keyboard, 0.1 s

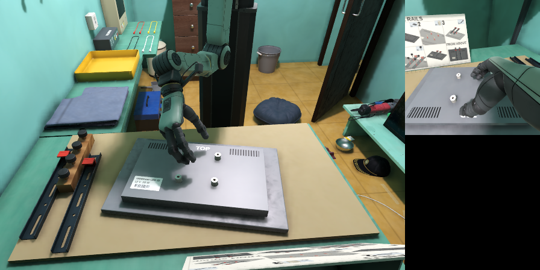R -21 488 564, 54 81 -24, -40 0 -92, 93, tips 19 2 149, 31 112 150, 8 116 150, -14 48 79. Base. Camera 595, -1 62 78, 100 1 0

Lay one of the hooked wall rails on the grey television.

> a23 f3 i1 q2 j2 x19 thumb 0 3 0 index 0 -3 0 middle 0 -3 0
